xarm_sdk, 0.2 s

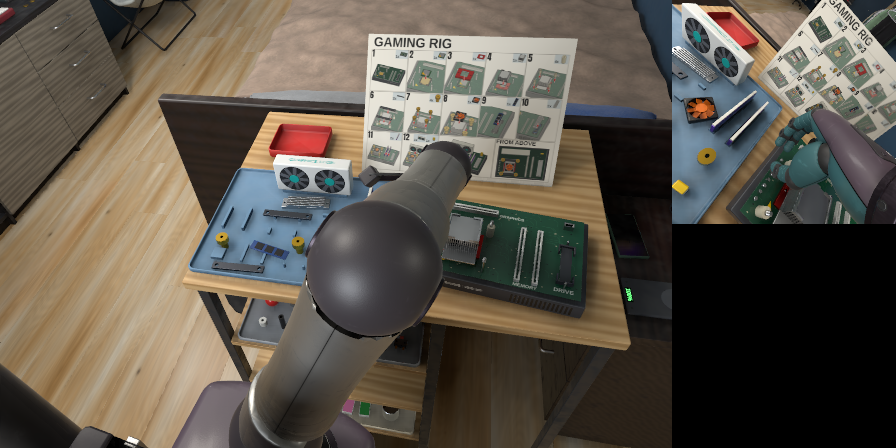R 521 -72 112, 2 2 -100, 96 29 3, 22, tips 15 29 124, 24 65 125, 6 65 125, -10 40 66, -21 39 59. Base. Camera -109 -193 774, 62 28 -73, 33 -94 -8
arm.set_servo_cartesian([521.2, -72.1, 112.4, 178.5, -1.0, 106.8])
arm.set_gripper_position(191)
arm.move_thumb(15.3, 28.7, 124.2)
arm.move_index(23.6, 65.3, 125.2)
arm.move_middle(5.9, 65.2, 125.4)
arm.move_ring(-9.8, 40.3, 65.9)
arm.move_little(-21.0, 39.0, 59.2)
base.move(0.0, 0.0, 0.0)

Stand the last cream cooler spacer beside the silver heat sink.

arm.set_servo_cartesian([485.8, -27.0, 111.9, 178.9, -3.8, 125.8])
arm.set_gripper_position(186)
arm.move_thumb(15.3, 28.8, 124.2)
arm.move_index(23.6, 65.4, 125.2)
arm.move_middle(6.0, 65.5, 125.3)
arm.move_ring(-9.8, 40.4, 65.8)
arm.move_little(-20.7, 39.1, 59.3)
base.move(-0.1, -0.2, 0.0)
